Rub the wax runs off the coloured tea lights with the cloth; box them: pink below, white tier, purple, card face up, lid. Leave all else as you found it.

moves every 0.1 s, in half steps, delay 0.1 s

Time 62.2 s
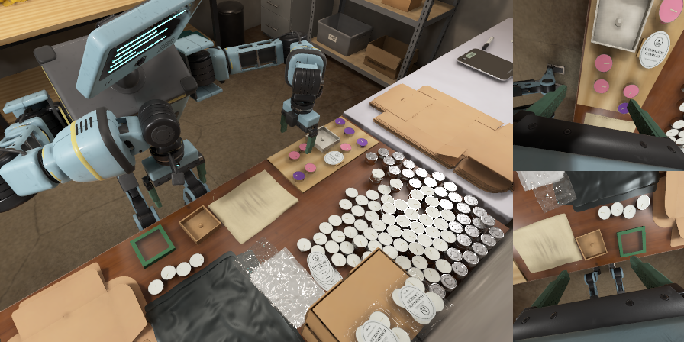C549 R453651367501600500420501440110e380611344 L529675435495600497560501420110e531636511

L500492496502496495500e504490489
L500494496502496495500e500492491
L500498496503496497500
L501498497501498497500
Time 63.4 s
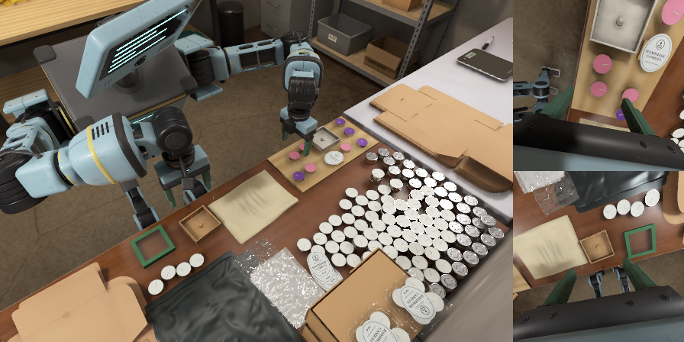C549 R460659369501600500416501446077e386614345 L529681433500600500563500423078e532637509

R579592527500528500500e572538536
R567582523500522500500
R554566518499516498500
R540550511499510498500
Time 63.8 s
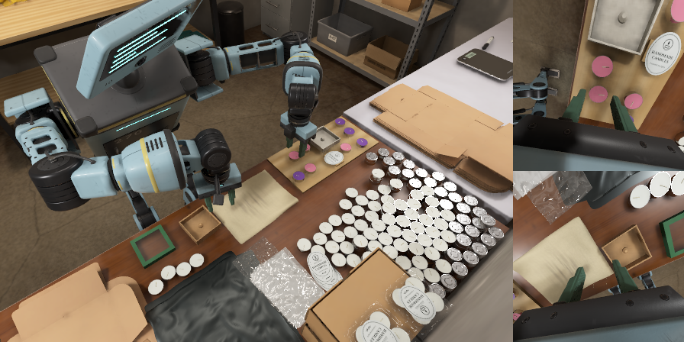C549 R476678375499600500407500464050e402623353 L530685434500600500563500423045e532636510

R528536510
R515520504
R504506500
hold
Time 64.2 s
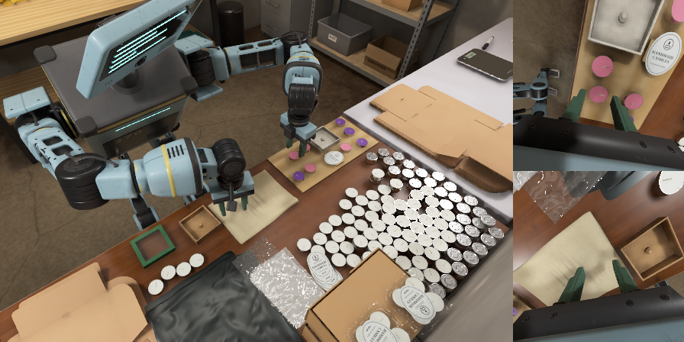C549 R483687377500600500405500468050e408628357 L530685434500600500563500423045e532637510

hold
R503518497 L501516502
R505536496500498500500 L501528502
R503536497 L502528499
